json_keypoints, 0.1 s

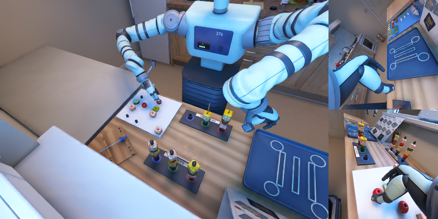R 412 -151 64, -28 30 -91, 75 66 -1, 29, tips 13 10 105, 12 68 105, 5 36 62. L 496 293 201, -4 -2 -100, 54 -84 0, 27, tips 13 -12 105, 12 -66 105, 5 -36 62. Base. Camera 857 198 634, -52 -38 -77, -51 86 -8
{"right": {"points": [446.1, -187.5, 173.2, 393.6, -167.3, 64.3, 430.7, -134.7, 63.7], "thumb": [12.5, 10.1, 104.9], "index": [12.5, 67.8, 105.5], "middle": [5.2, 36.2, 62.1]}, "left": {"points": [499.9, 295.6, 321.2, 508.2, 273.6, 201.2, 482.8, 312.8, 201.4], "thumb": [12.6, -12.1, 104.5], "index": [12.4, -66.5, 105.3], "middle": [5.0, -36.3, 62.4]}, "base": [0.0, 0.0, 0.000]}

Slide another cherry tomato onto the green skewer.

{"right": {"points": [447.9, -191.4, 164.4, 395.5, -171.3, 55.5, 432.0, -137.8, 55.4], "thumb": [12.4, 10.2, 104.9], "index": [12.5, 67.7, 105.5], "middle": [5.2, 36.2, 62.2]}, "left": {"points": [501.3, 296.8, 320.2, 509.5, 274.5, 200.3, 483.9, 314.0, 200.4], "thumb": [12.3, -11.9, 104.5], "index": [12.4, -66.4, 105.3], "middle": [4.7, -36.5, 62.2]}, "base": [0.1, 0.0, 0.000]}
